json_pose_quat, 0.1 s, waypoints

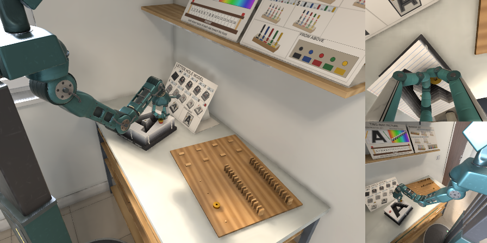R 631 45 947, 2 1 -100, -96 -29 -2, 0, tips 0 0 143, 8 5 148, -8 5 148. Base. Camera -273 -758 1713, 67 49 -55, 60 -80 1
{"arm": {"position": [0.631, 0.045, 0.947], "rotation": [0.007, -0.802, 0.597, -0.005], "gripper": 0.000, "thumb": [0.000, 0.000, 0.143], "index": [0.008, 0.005, 0.148], "middle": [-0.008, 0.005, 0.148]}, "base": [0.000, 0.000, 0.000]}

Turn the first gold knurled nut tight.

{"arm": {"position": [0.626, 0.045, 0.947], "rotation": [0.003, -0.807, 0.590, -0.001], "gripper": 0.002, "thumb": [0.000, -0.007, 0.152], "index": [0.008, 0.004, 0.153], "middle": [-0.008, 0.005, 0.153]}}
